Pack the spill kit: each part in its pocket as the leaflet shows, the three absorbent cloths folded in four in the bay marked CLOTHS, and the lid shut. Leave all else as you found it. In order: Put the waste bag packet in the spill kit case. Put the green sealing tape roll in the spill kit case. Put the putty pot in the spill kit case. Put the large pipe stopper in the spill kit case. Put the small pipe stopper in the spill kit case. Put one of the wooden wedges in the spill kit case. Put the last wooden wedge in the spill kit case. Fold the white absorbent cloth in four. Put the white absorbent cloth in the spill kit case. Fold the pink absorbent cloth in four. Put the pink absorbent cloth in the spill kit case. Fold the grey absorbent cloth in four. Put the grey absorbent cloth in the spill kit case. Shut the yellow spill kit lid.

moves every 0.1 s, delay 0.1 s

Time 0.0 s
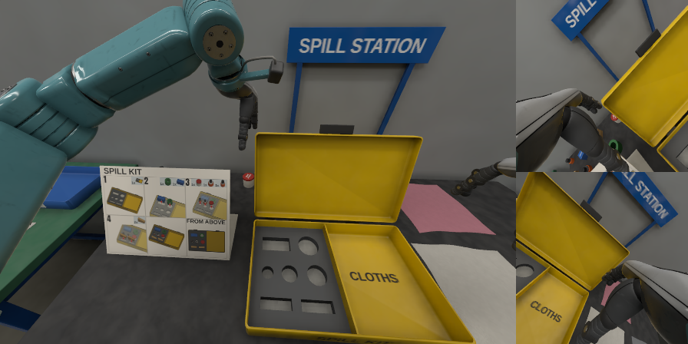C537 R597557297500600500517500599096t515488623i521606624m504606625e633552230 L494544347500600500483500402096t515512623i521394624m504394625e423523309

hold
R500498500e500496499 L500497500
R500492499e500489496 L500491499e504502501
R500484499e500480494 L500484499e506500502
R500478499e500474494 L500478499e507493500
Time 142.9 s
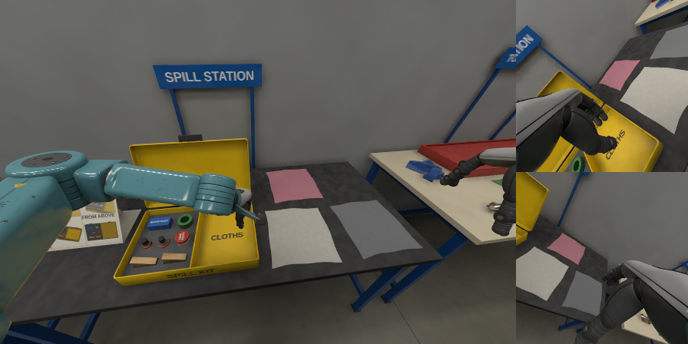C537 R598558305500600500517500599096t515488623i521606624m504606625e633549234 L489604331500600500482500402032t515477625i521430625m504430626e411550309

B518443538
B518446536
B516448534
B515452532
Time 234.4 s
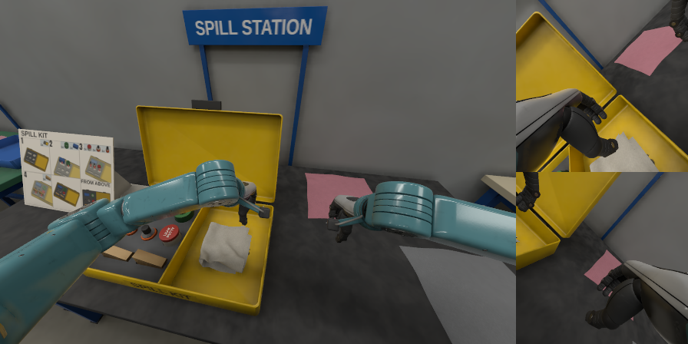C537 R552598318500600499514501599041t515519625i521575625m504575625e616554264 L493597330501600500479500402041t515481624i521425625m504425625e418574302

R500500502500502500500 L502500500
hold
R500500500
hold
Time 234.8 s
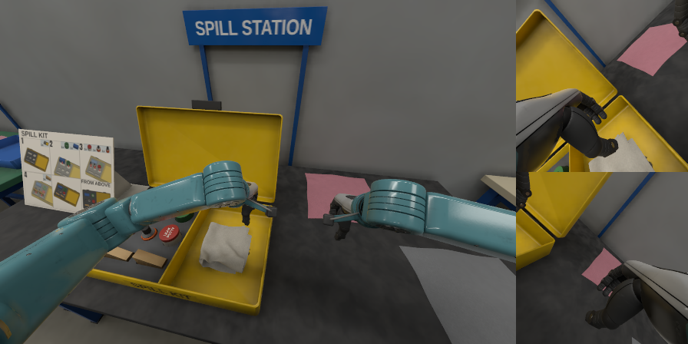C537 R552598320500600500518501598041t515519625i521575625m504575625e615554265 L494597330500600500482500402041t515481624i521425625m504425625e421574302

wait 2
B501496500
B504487500
B508475500
B512463500
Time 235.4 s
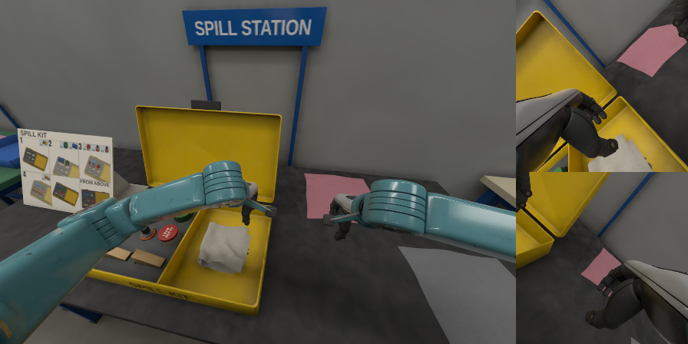C537 R552598319500600500518500598041t515519625i521575625m504575625e616554265 L494597330500600500482500402041t515481624i521425625m504425625e421574303

B515453500
B517447500
B518443501
B518443501
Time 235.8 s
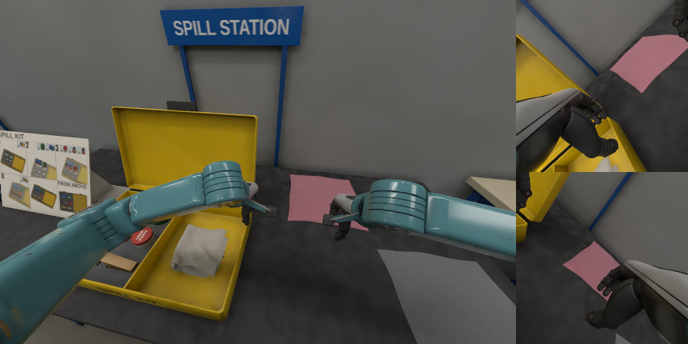C537 R552598319500600500518500598041t515519625i521575625m504575625e615554265 L494597330500600500482500402041t515481624i521425625m504425625e421574302

B517446500
B515453500
B513461500
B509472500
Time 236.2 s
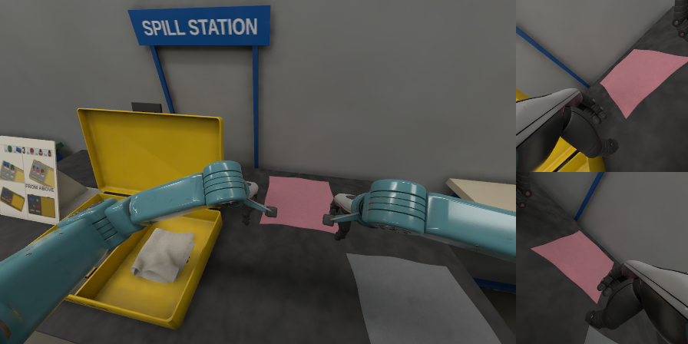C537 R552598319499600499518501598041t515519625i521575625m504575625e615554265 L494597330500600500482500402041t515481624i521425625m504425625e420574302

B505485500
hold
hold
hold
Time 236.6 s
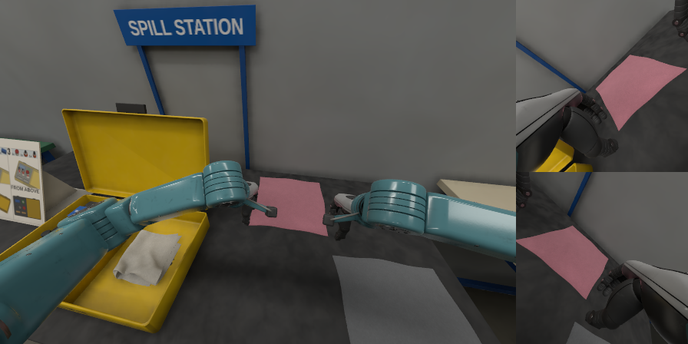C537 R552598319499600499518501598041t515519625i521575625m504575625e615554265 L494597330499600500482500402041t515481624i521425625m504425625e420574302

hold
hold
hold
hold
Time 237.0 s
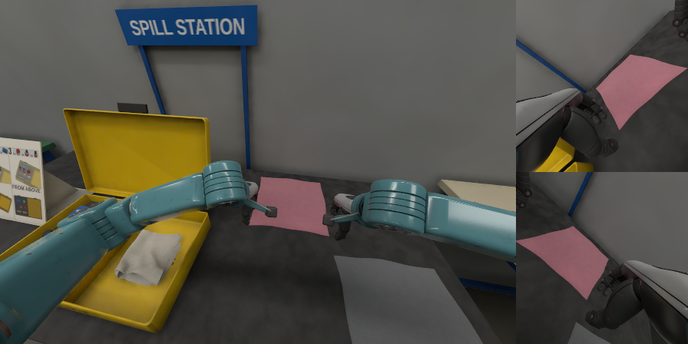C537 R552598319500600499518501598041t515519625i521575625m504575625e615554265 L494597330500600500482500402041t515481624i521425625m504425625e420574302

R501501503 L501501503
R502503507 L502503507
R503505514 L503505514
R504507521 L504507521
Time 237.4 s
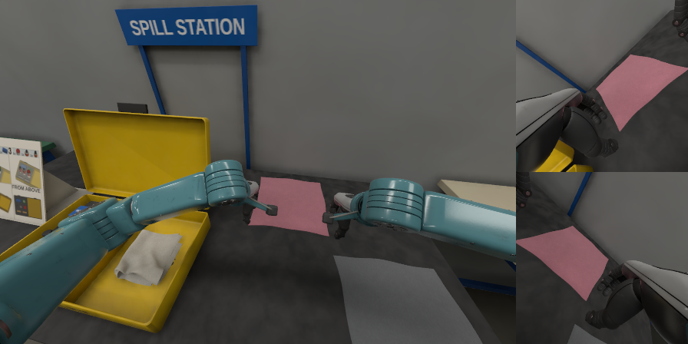C537 R553599321500600499518501598041t515519625i521575625m504575625e615554265 L494598332500600500482500402041t515481624i521425625m504425625e421574303

R505509527 L505509526
R506510530 L506511529
R506511531 L506511531
R506511531 L507511531
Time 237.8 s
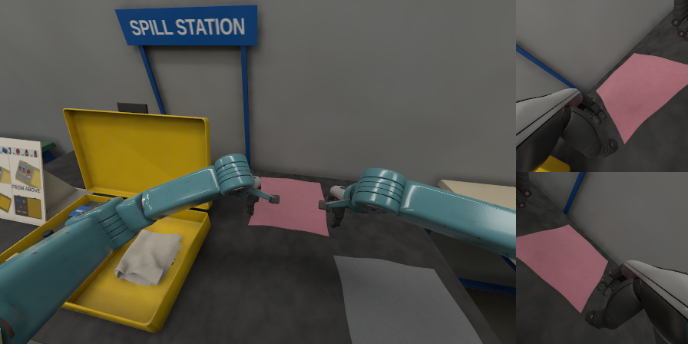C537 R555602333500600499518501598041t515519625i521575625m504575625e613556268 L497602344499600500482499402041t515481624i521425625m504425625e423574303

R507511530e490502509 L506511530
R507510530e490500509 L506511530
R506510531 L507510531
R506511531 L507510531
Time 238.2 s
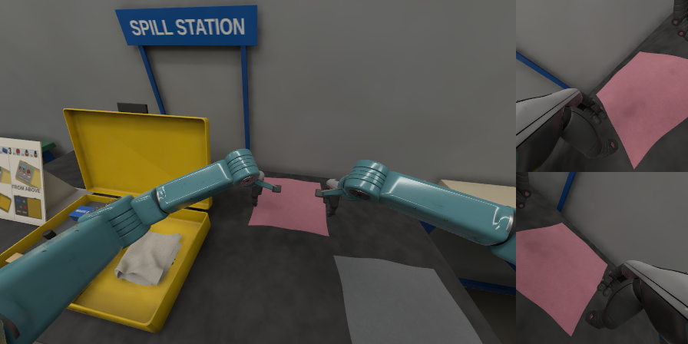C537 R558607346500600499518501598041t515519625i521575625m504575625e608557272 L499607357499600499482499402041t515481624i521425625m504425625e428574304

R507511531 L506511530
R507511531 L506511530
R506513530 L507513529
R505516528 L507516527
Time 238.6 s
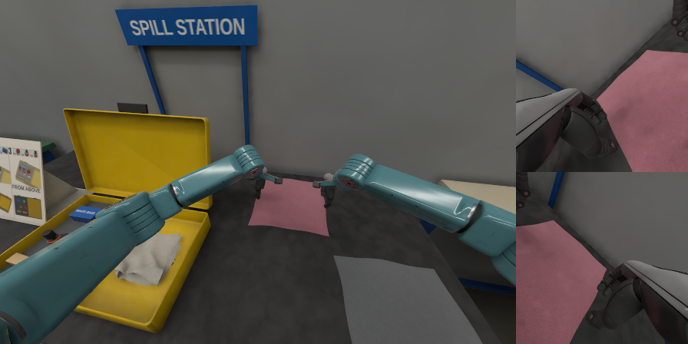C537 R561612360500600499518501598041t515519625i521575625m504575625e602559276 L502612370499600499482499402041t515481624i521425625m504425625e436573306

R504521522 L505522522e517498501
R503525517 L504526517
R502525510 L502524510
R501521504 L501521504
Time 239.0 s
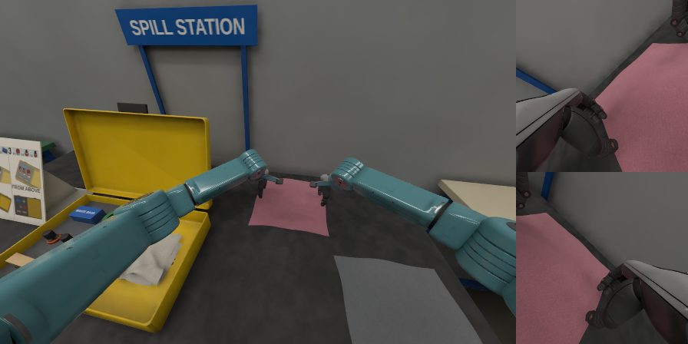C537 R562621369500600499518501598041t515519625i521575625m504575625e593562280 L504621378499600499482499402041t515481624i521425625m504425625e444572306

R500515500e497504500 L500515501
R499509500 L500509500
L500504500
hold
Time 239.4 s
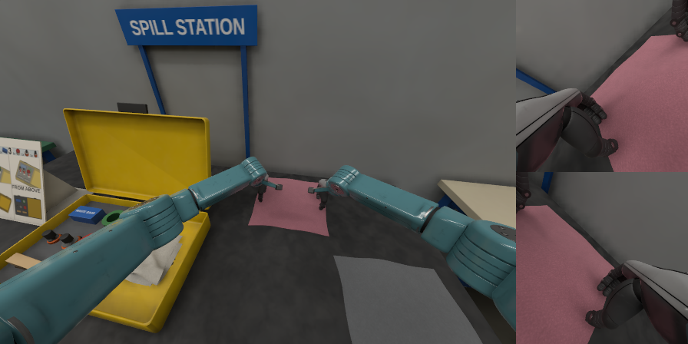C537 R562627369500600499518501598041t515519625i521575625m504575625e591565281 L504627379500600500482500402041t515481624i521425625m504425625e446574305

hold
R501500500
hold
R500502500 L500501500
R500503500 L500502500
R500503500 L500502500
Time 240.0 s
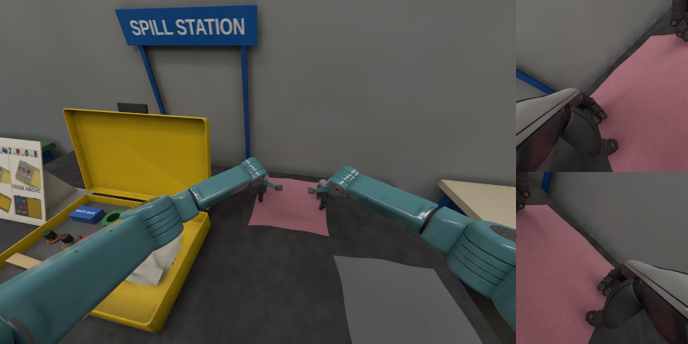C537 R562627369500600500518500598041t515519625i521575625m504575625e591565281 L504627379500600500482500402041t515481624i521425625m504425625e446574305

R500503500
R500504500 L500502500
L500503500
hold
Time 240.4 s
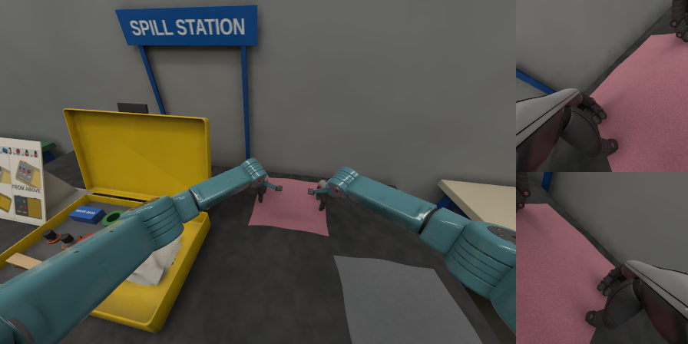C537 R562628369500600500518500598041t515518625i521575625m504575625e591566281 L504628379500600500482500402041t515481624i521425625m504425625e446574305

Rm500501501 L500502501
Lm500499500
R500504500 L500503500
R500504500500500500500 Li500499501m500499501
hold
Lm500499501
hold
Rt500503499i500498500m501498500 Lt500497500i500503500m500502500
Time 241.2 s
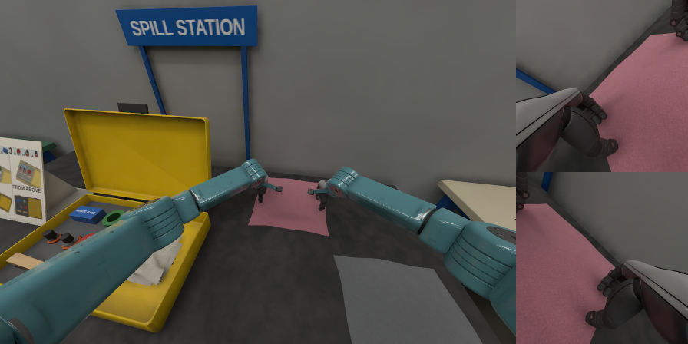C537 R562628370500600500518500598042t515518625i521575625m504575625e591566281 L504628379500600501482501402041t515482624i521426626m504425625e447575305

Rt500505500i500496500m500495500 Lt500495500i500506500m500505500
Ri500496500 L500504500m500505500
R500504499t500504500i500496500m500496500 Lt500496500i500506500m500505500
Rt500505500i500496500m500495500 Lt500496500i500506500m500505500
Ri500496500 Lt500496500i500506500m500505500
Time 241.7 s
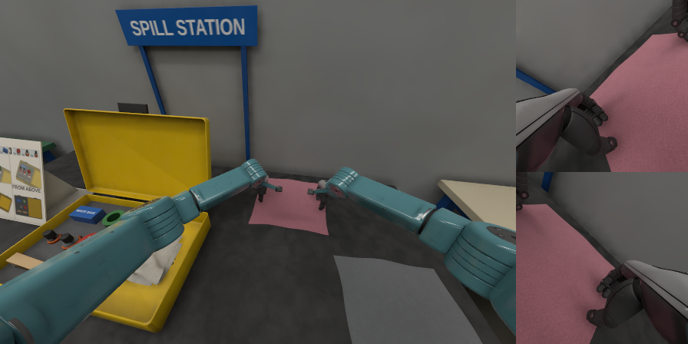C537 R562628369500600500518500598034t515521624i521571625m504570625e591566281 L504628380500600501482501402032t515477624i521431626m504431625e447575305

Rt501505500i500496500m500496500 L500505500t500496500i500507500m500505500
Rt501505500i500496500m500496500 Lt500495500i500507499m500505500
Rt501506500i500496500m500496500 Lt500495500i500508499m500505500
Rt500506500i500496500m500496500 L499505499t500495500i500507500m500505500
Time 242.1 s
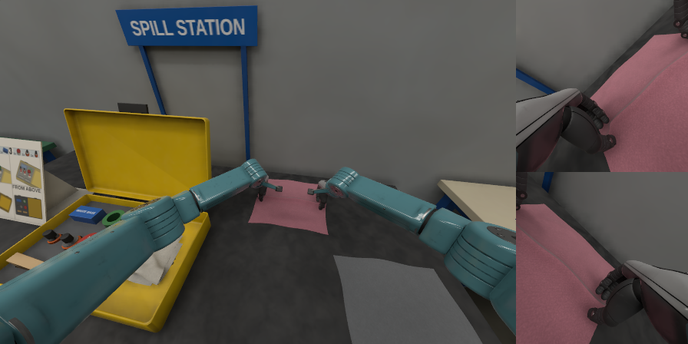C537 R562628369500600500518500598026t515524625i521566625m504565625e591566281 L505628380500600501482501402021t515474624i521437626m504437625e447575305

Rt500506499i500496500m500496500 Lt500495500i500506500m500505500
Rt500506499i500496500m500496500 L499504500t500494500i500507500m500505500
Rt500506500i500496500m500496500 Lt500494500i500507499m500505500
R501503500i500496500m500496500 Lt500494500i500508499m500505500
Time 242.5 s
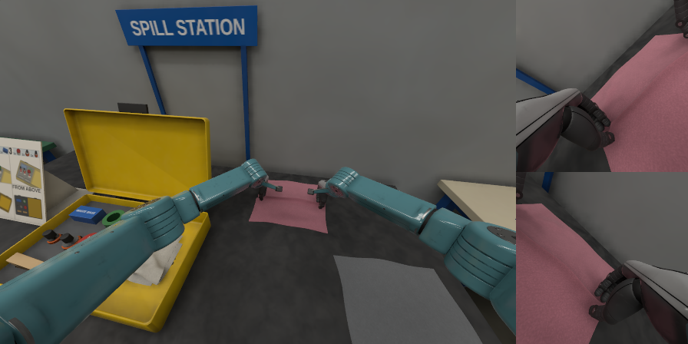C537 R562628369500600500518500598015t515530624i521561625m504560625e591566281 L505628380500600501482501402009t515468625i521444626m504443625e447575305

Rt500504500i500495500m500496500 Lt500494500i500507499m500505500
R501504500t500506500i500495500m500495500 L500505500t500493500i500506499m500505500
Rt500506500i500495500m500495500 Lt500492499m500506499
Rt500506500i500495500m500495500 L499505500t501489497i499507498m500503499
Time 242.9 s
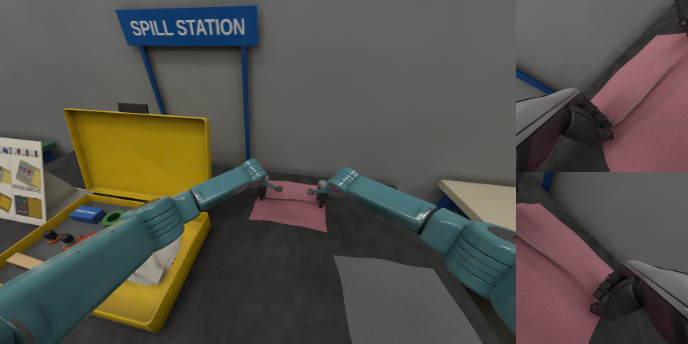C537 R562628369500600500518500598006t515534625i521555625m504555625e591566281 L505628380500600500482500402000t515464626i521450626m504449626e447575305

R501505501t500507499i500495499m500495500 Lt502477491i498515493m501506496
Rt500503499i500494499m500495500 Lt504466484i497523489m501510494
Rt501510497i500495498m500498498 Lt505463482i498523488m501510494
Rt502523492i499487495m501494497
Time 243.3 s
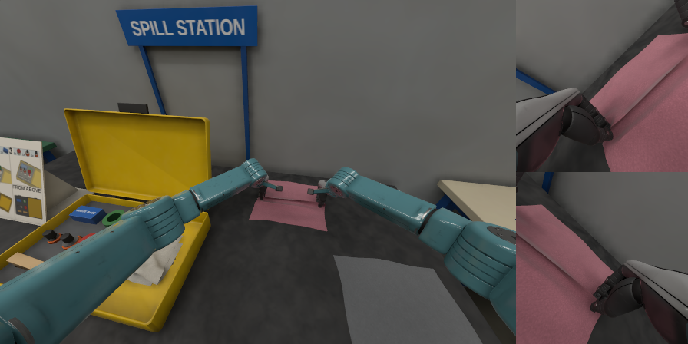C537 R562628370500600500518500598000t515536625i521552626m504550626e591566281 L505628380500600500482500402000t513463625i519452625m505454624e447575306

R501504500t504534485i498480490m501491494 Lt506466483
Rt504538482i497479489m501489494
hold
R502504500
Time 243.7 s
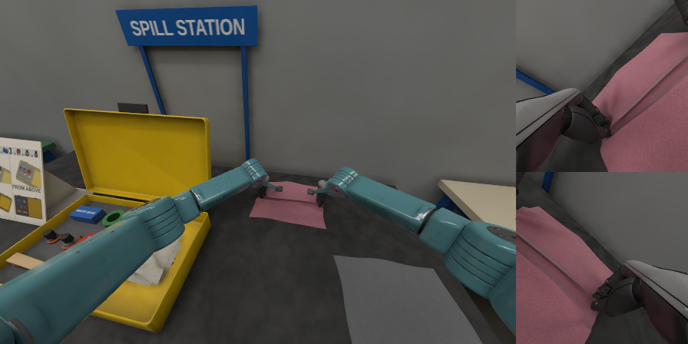C537 R562628369500600500518500598000t515538625i521550626m504549625e591566281 L505628379500600500482500402000t513459624i521453625m506453623e447575305

R502505500
L498504501
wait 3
R502504500
hold
hold
L498505501
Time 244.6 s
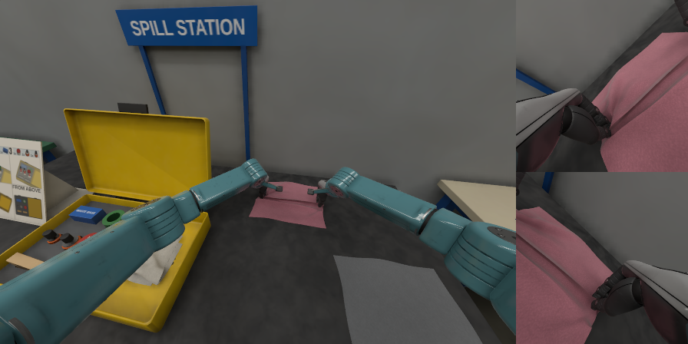C537 R562628369499600500518500598000t515539625i521551626m504549625e591566281 L505628379500600500482500402000t513459624i521453625m506453623e447575305

R502505501
L498504501
hold
hold
hold
R502504500
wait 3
R502502500 L498502501
R502499500 L498499501
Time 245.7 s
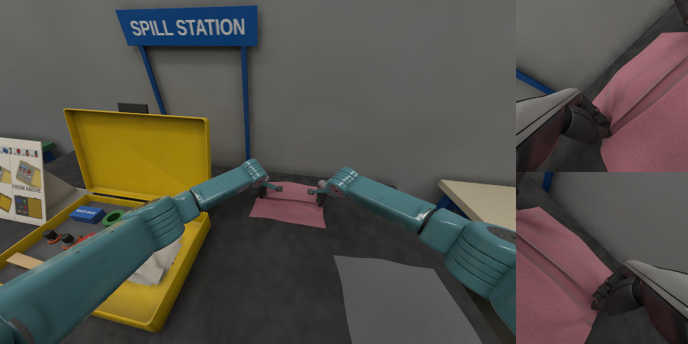C537 R562628369500600500518500598000t515539625i521551626m504549625e591566281 L505628379500600500482500402000t513459624i521453625m506453623e447575305

R501493500 L498493501
R501486500 L499487500t506468484
R501481500 L499482500
R501479500 L499479501
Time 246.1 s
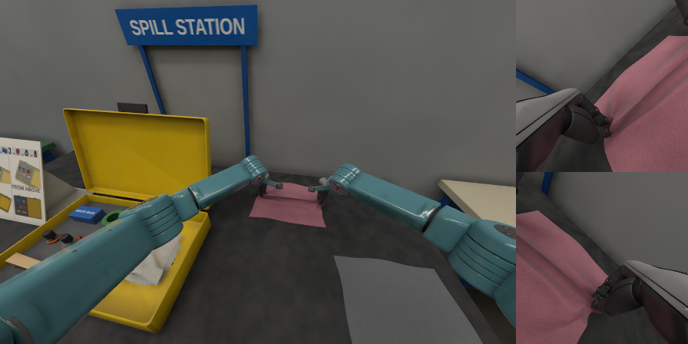C537 R562624369500600500518500598000t515539625i522551626m504549625e592564281 L505624379500600500482500402000t513459624i521454624m506453624e446574305

R501479500 L499478501
R501479500 L499478500
R501478500500500499500 L499478500i497520489
R501478500 L499479500
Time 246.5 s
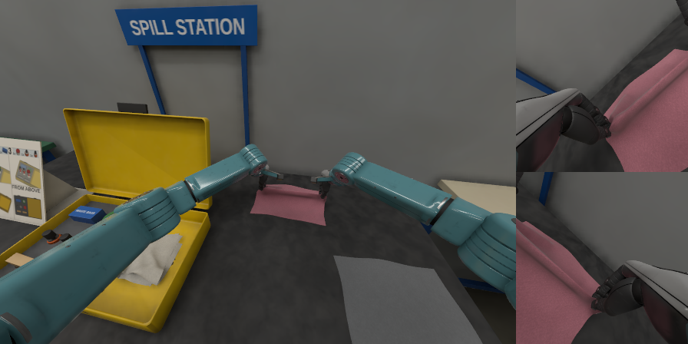C537 R562615369500600500518500598000t515540625i522551626m504549625e594561281 L504615379500600500482500402000t513459624i521454624m506453624e445570307

R500478500 L499479500
R501479499 L499478501
R500479499e503487501 L499478500
R500478498 L499478499
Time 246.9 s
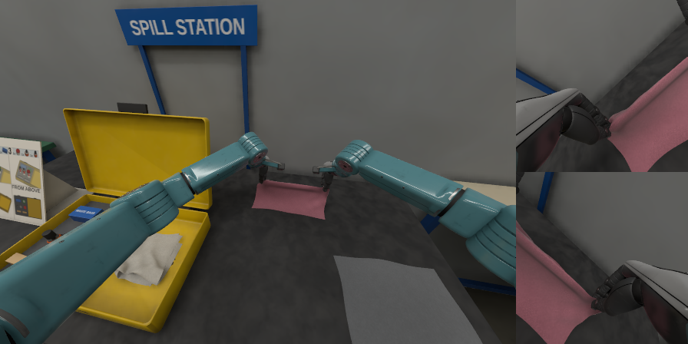C537 R562605369500600500518500598000t515540625i522551626m504549625e595557281 L504606379500600500482500402000t513459624i521454624m506453624e444567308

R500478497 L498479497
R499479496 L497479496
R499479495 L497479496e494489503
R498480493 L497479495
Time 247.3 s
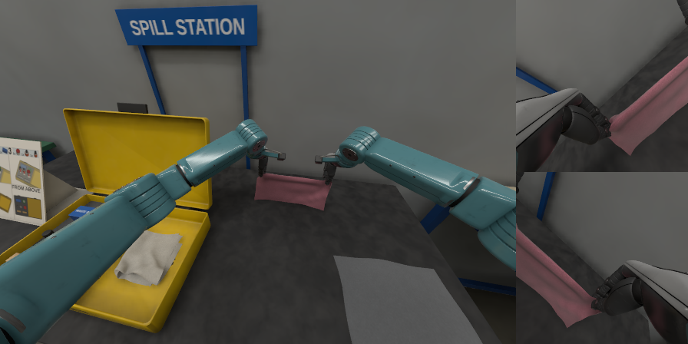C537 R561596367500600500518500598000t515540625i522551626m504549625e596552281 L504596378500600500482500402000t513459624i521454624m506453624e443563309

R499483494 L497482495
R499487495 L498487496
R500492497 L498492497
R500495498 L499495498
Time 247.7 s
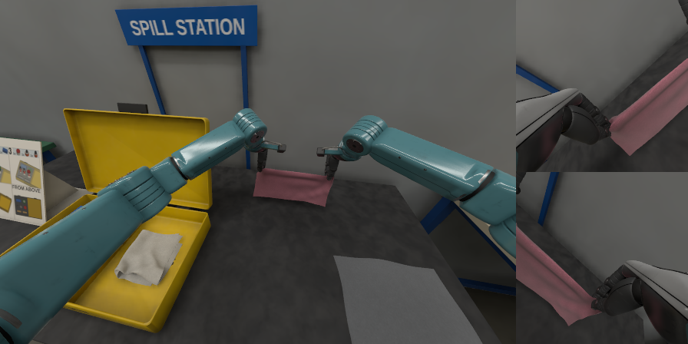C537 R561590365500600500518500598000t515540625i522551626m504549625e598549281 L503590376500600500482500402000t513459624i521454624m506453624e441560310

L499497499
hold
R501500500
hold
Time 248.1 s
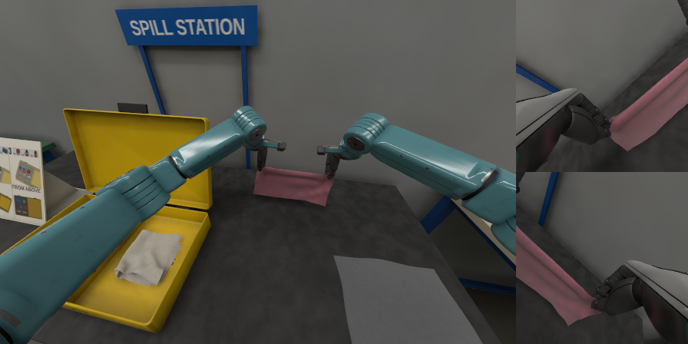C537 R560589365500600500518500598000t515540625i522551626m504549625e598548281 L503589375500600500482500402000t513459624i521454624m506453624e440560310

hold
hold
hold
hold
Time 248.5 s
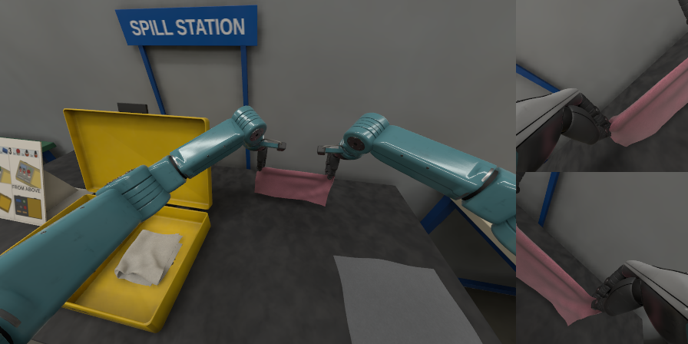C537 R561589365500600500518500598000t515540625i522551626m504549625e598548281 L503589375500600500482500402000t513459624i521454624m506453624e440559310

hold
hold
hold
hold
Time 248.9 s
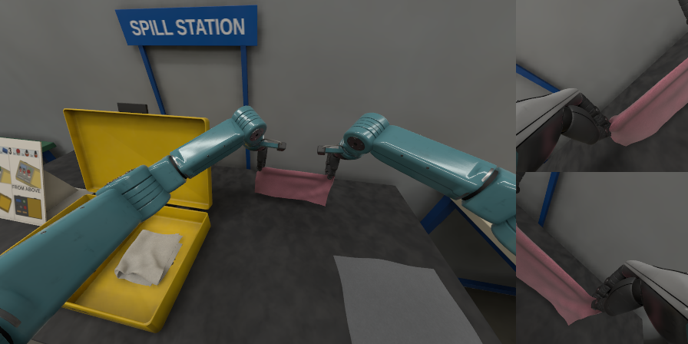C537 R561589365500600500518500598000t515540625i522551626m504549625e598548281 L503589375500600500482500402000t513459624i521454624m506453624e440559310

hold
hold
hold
hold
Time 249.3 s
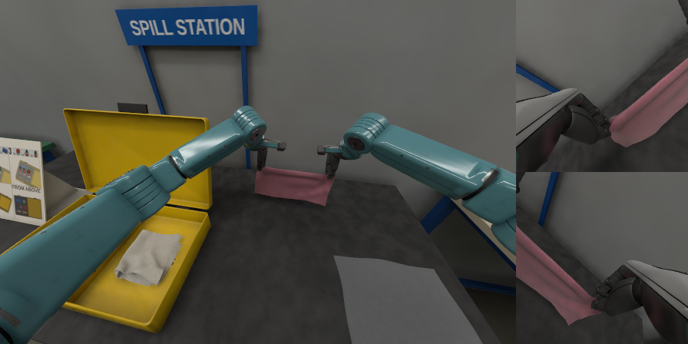C537 R561589365500600500518500598000t515540625i522551626m504549625e598548281 L503589375500600500482500402000t513459624i521454624m506453624e440559310

hold
hold
hold
hold
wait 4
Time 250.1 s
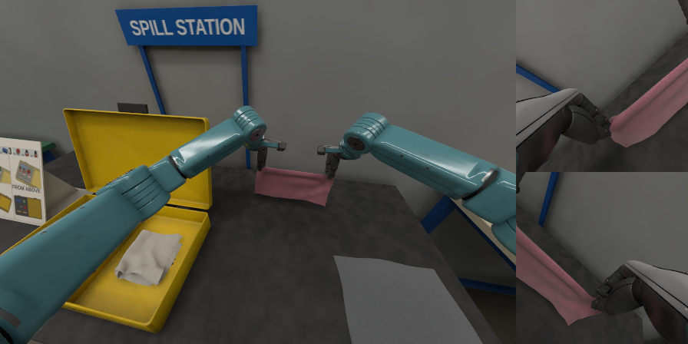C537 R561589365500600500518500598000t515540625i522551626m504549625e598548281 L503589375500600500482500402000t513459624i521454624m506453624e440559310

hold
hold
hold
hold
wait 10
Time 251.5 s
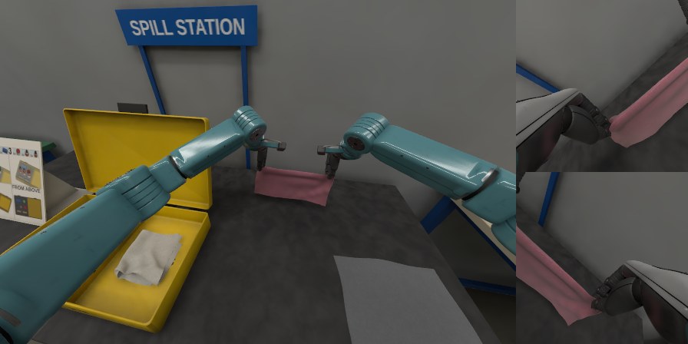C537 R561589365500600500518500598000t515540625i522551626m504549625e598548281 L503589375500600500482500402000t513459624i521454624m506453624e440559310

hold
hold
hold
hold
hold
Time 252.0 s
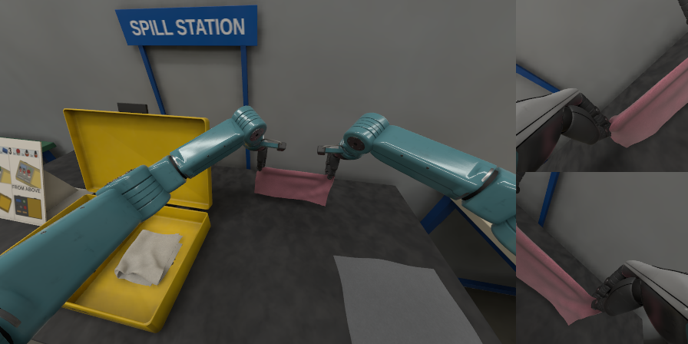C537 R561589365500600500518500598000t515540625i522551626m504549625e598548281 L503589375500600500482500402000t513459624i521454624m506453624e440559310

hold
hold
hold
hold
hold
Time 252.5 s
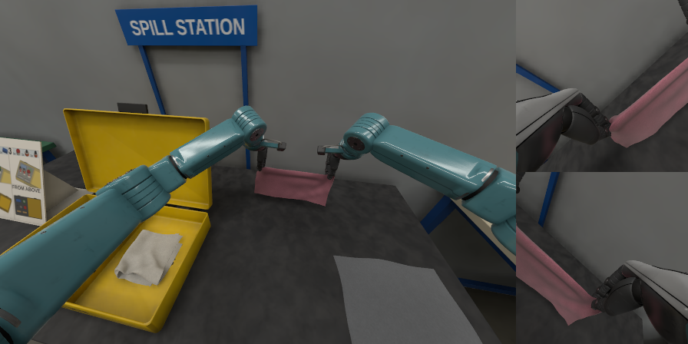C537 R561589365500600500518500598000t515540625i522551626m504549625e598548281 L503589375500600500482500402000t513459624i521454624m506453624e440559310

hold
hold
hold
hold
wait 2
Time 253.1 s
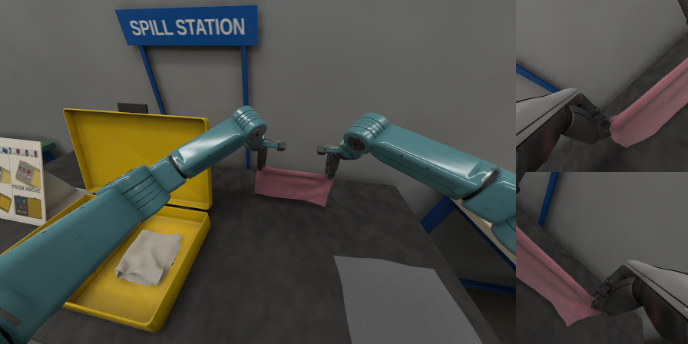C537 R561589365500600500518500598000t515540625i522551626m504549625e598548281 L503589375500600500482500402000t513459624i521454624m506453624e440559310

hold
hold
hold
hold
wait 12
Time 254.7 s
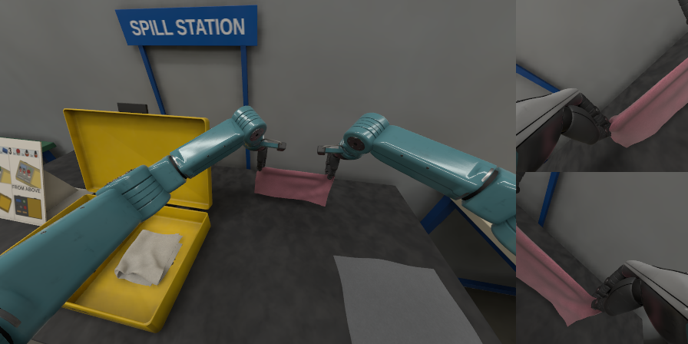C537 R561589365500600500518500598000t515540625i522551626m504548625e598548281 L503589375500600500482500402000t513459624i521454624m506453624e440559310

hold
hold
hold
hold
hold
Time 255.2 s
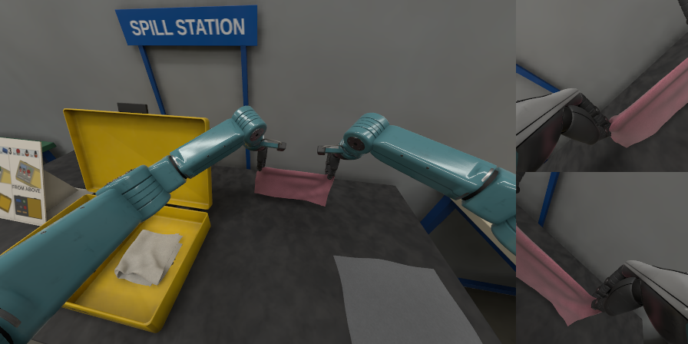C537 R561589365500600500518500598000t515540625i522551626m504548625e598548281 L503589375500600500482500402000t513459624i521454624m506453624e440559310

hold
hold
hold
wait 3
R500501498 L499501499
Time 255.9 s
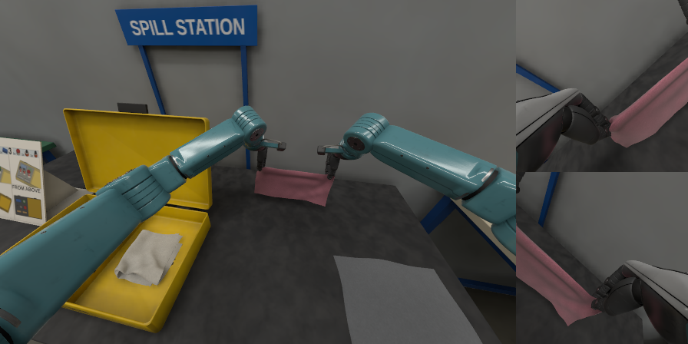C537 R561589365500600500518500598000t515540625i522551626m504548625e598548281 L503589375500600500482500402000t513459624i521454624m506453624e440559310

R499502496 L498502496
R497503492 L496504492
R496505488 L495505489
R495506485 L494506485
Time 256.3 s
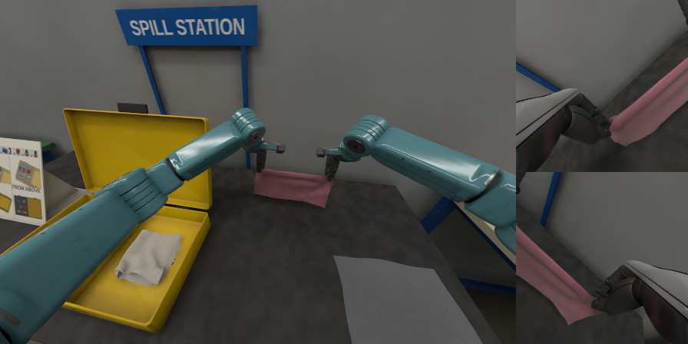C537 R559589362500600500518500598000t515540625i522551626m504548625e599549280 L502590373500600500482500402000t513459624i521454624m506453624e439561310

R494507483 L494507483
R493507483e507502495 L493507482
R493507483e507501495 L493507482
R493507482e507502495 L493507482
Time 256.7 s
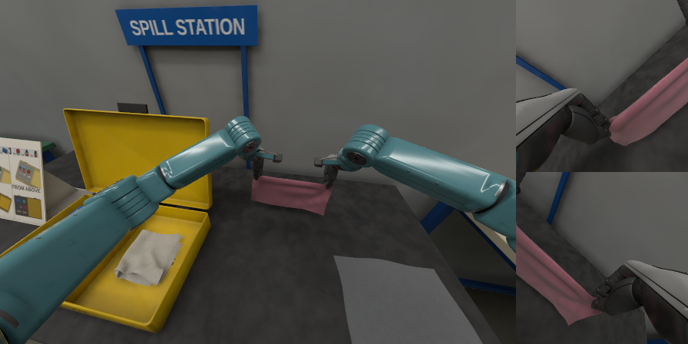C537 R557592355500600500518500598000t515540625i522551626m504548625e602550278 L499592366500600501482501402000t513459624i521454624m506453624e433564309

R494508482 L494508482
R495509483 L495509483
R495509483 L495509483
R496510483 L496510483
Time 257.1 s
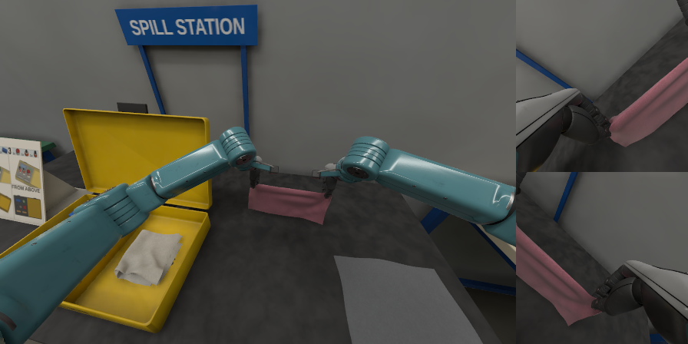C537 R554595348500600500518500598000t515540625i522551626m504548625e605551275 L497595358500600501482501402000t513459624i521454624m506453624e428568307

R497510483 L497511483e490505495
R497511483 L497511484
R497512484 L497511484
R497513484 L497512485
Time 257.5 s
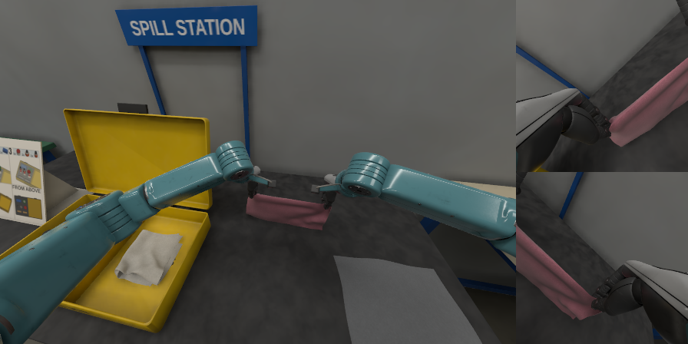C537 R553600341501600500518500598000t515540625i522551626m504548625e608554273 L495600351500600500482500402000t513459624i521454624m506453624e424571305

R498513485 L497513485
R498512485 L497513485
R498513485 L497513485
R497514485 L497513486
